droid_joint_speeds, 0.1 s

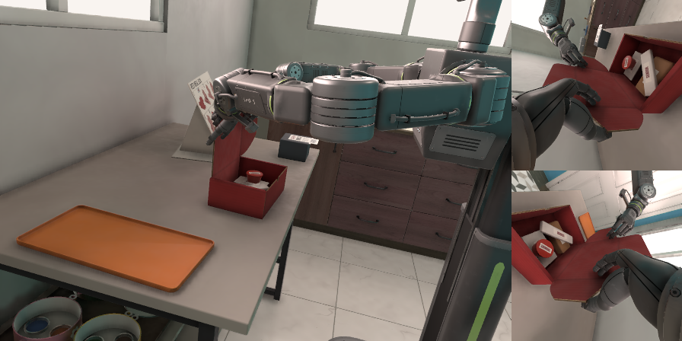R joints 76 53 -81 100 96 -39 -59, 580 -134 995, 51 9 -85, 2 99 11, 51, tips 11 7 104, 20 71 105, 6 71 105, -8 34 56, -18 33 50. L joints 83 49 -90 93 109 -37 -71, 593 119 997, 51 -14 -85, 7 99 -11, 51, tips 11 -7 104, 20 -70 106, 6 -71 105, -8 -34 55, -18 -33 49. Torso joints 735. Base. Camera 281 1012 1261, 21 -92 -34, -96 -26 12

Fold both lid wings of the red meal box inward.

[0.03, 0.03, -0.08, 0.38, -1.29, -0.03, 1.72, 0.39, 0.015, 0.016, -0.002, 0.000, 0.000, 0.000, 0.000, 0.000, 0.000, 0.000, 0.000, 0.000, 0.000, 0.000, 0.000, 0.36, 0.04, -0.48, 0.48, -1.54, 0.33, 2.09, 0.38, 0.009, -0.003, -0.001, 0.000, 0.000, 0.000, 0.000, 0.000, 0.000, 0.000, 0.000, 0.000, 0.000, 0.000, 0.000, 0.000, 0.000, 0.000, 0.00]
